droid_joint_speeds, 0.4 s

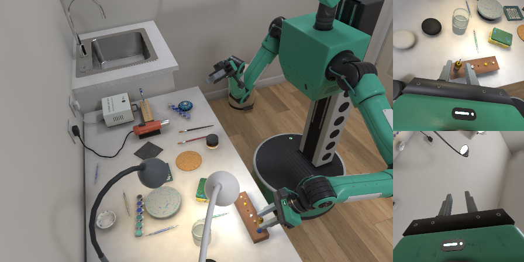R joints 33 3 -32 126 8 -48 57, 588 37 1095, 78 58 21, -56 52 65, 32. L joints 13 64 -1 96 -102 62 -17, 629 537 854, 66 -26 -70, -37 -93 0, 34. Torso joints 517. Base. Camera 937 931 1697, -21 -71 -67, -93 35 -8

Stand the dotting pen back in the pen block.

[0.00, 0.00, 0.00, 0.00, 0.00, 0.00, 0.00, 0.71, -0.39, 0.13, 0.40, 0.15, 0.15, 0.03, 0.00, 0.69, -0.002, 0.000, 0.000, 0.000]
